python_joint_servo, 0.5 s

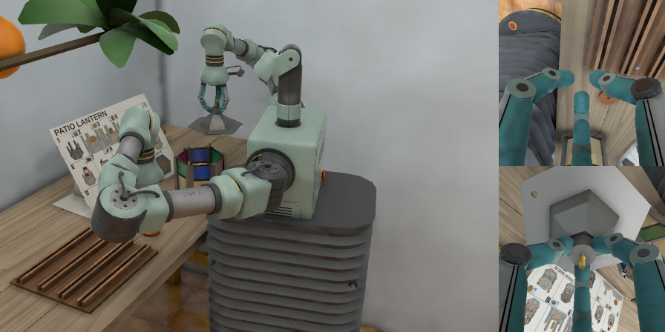R joints 122 66 -81 122 -119 150 90, 321 -325 251, 1 0 -100, -4 100 0, 20, tips 0 -18 145, 16 10 145, -15 9 145. L joints 100 54 -72 133 -115 131 61, 337 235 159, 0 0 -100, 90 44 0, 19, tips 0 18 146, 15 -9 146, -14 -9 147. Torso joints 240. Base. Camera -176 1331 854, 20 -88 -43, -97 -23 1
right.servo_j([2.127, 1.148, -1.410, 2.137, -2.072, 2.619, 1.577])
right.gripper.move(0.020)
right.move_thumb(0.000, -0.018, 0.145)
right.move_index(0.016, 0.010, 0.145)
right.move_middle(-0.015, 0.009, 0.145)
left.servo_j([1.750, 0.947, -1.260, 2.322, -2.011, 2.292, 1.063])
left.gripper.move(0.019)
left.move_thumb(0.000, 0.018, 0.146)
left.move_index(0.015, -0.009, 0.146)
left.move_middle(-0.014, -0.009, 0.147)
torso.move(0.240)
base.move(0.000, 0.000, 0.000)

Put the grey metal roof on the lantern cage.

right.servo_j([2.110, 1.112, -1.382, 2.146, -2.026, 2.596, 1.676])
right.gripper.move(0.027)
right.move_thumb(0.000, 0.014, 0.123)
right.move_index(-0.021, -0.015, 0.109)
right.move_middle(0.021, -0.013, 0.112)
left.servo_j([1.748, 0.948, -1.260, 2.324, -2.012, 2.290, 1.064])
left.move_middle(-0.014, -0.008, 0.146)
